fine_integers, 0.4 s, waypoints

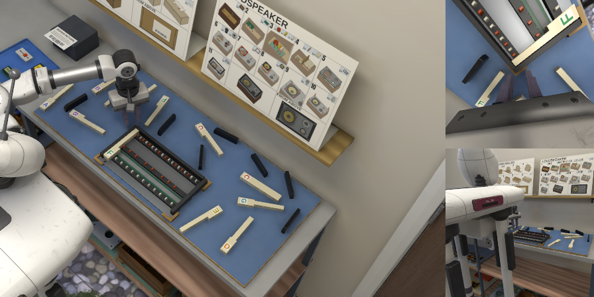R 657 142 63, -4 -9 -99, -91 42 0, 26. Base. Camera -78 -715 1480, 48 33 -81, 65 -76 7
65654,14235,6252,16365,-25760,854,2638,0,0,0

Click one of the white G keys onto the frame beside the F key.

70116,16989,5960,24574,-17899,2119,2638,-2,-16,-1
